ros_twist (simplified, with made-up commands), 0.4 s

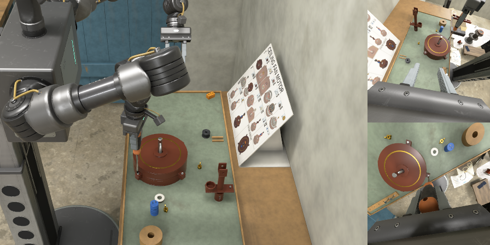R 328 -94 214, -1 -1 -100, -29 -96 2, 33. L 461 244 289, 1 -71 -71, -100 -1 0, 46. Base. Camera 405 -1148 1294, 5 73 -69, 100 -4 4

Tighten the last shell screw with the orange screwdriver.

right_twist: {linear: {x: -0.001, y: -0.001, z: 0.000}, angular: {x: -0.02, y: 0.00, z: -2.21}}
right_gripper: {position: 0.000}
left_twist: {linear: {x: 0.000, y: 0.000, z: 0.000}, angular: {x: 0.00, y: 0.00, z: 0.00}}
left_gripper: {position: 0.046}
cmd_vel: {linear: {x: 0.000, y: 0.000}, angular: {z: 0.000}}
